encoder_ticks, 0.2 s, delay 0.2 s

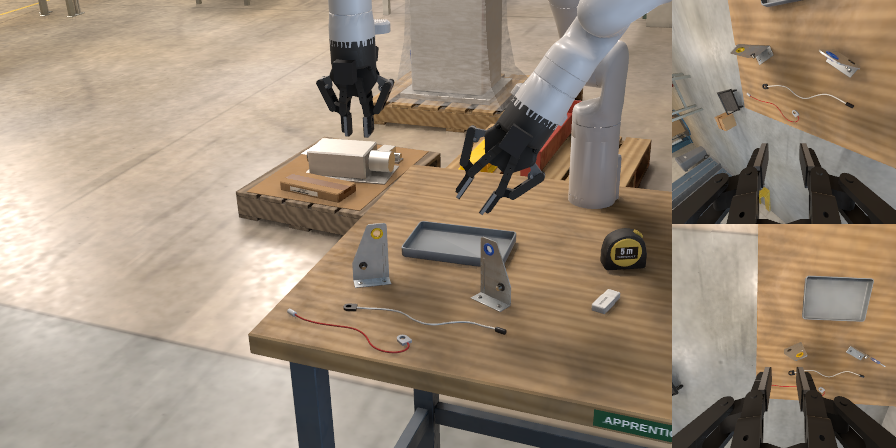R joints 21 35 50 75 -26 82 -114, 571 -383 273, 0 0 -100, -63 78 0, 28. L joints 55 30 11 93 13 25 82, 535 -101 228, 50 -26 -82, -51 68 -53, 35. Camera 1287 837 758, -43 -79 -43, -86 50 -7
2291,2447,2616,2896,1752,2983,747,28,2674,2388,2176,3105,2193,2337,2979,35

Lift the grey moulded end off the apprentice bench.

2265,2486,2570,2856,1740,2969,841,28,2951,2500,2466,3127,2197,2221,2722,35
